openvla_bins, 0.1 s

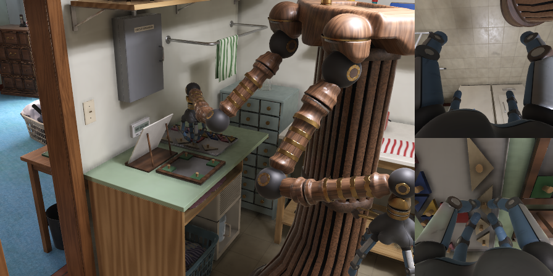R -79 0 2285, 0 92 39, -96 10 -24, 31, tips 0 -25 179, 25 0 179, 0 25 178, -25 0 179. L 533 381 1204, -1 92 40, -23 -39 89, 195, tips 0 110 179, 110 0 179, 0 -110 179, -110 0 179. Base. Camera 959, 1 -92 -39

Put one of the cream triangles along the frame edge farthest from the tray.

128 128 128 128 128 128 40 128 128 128 128 128 128 128 128 128 128 128 128 128 128 128 128 128 128 255 128 128 128 128 128 128 128 128 128 128 128 128 128 128 128
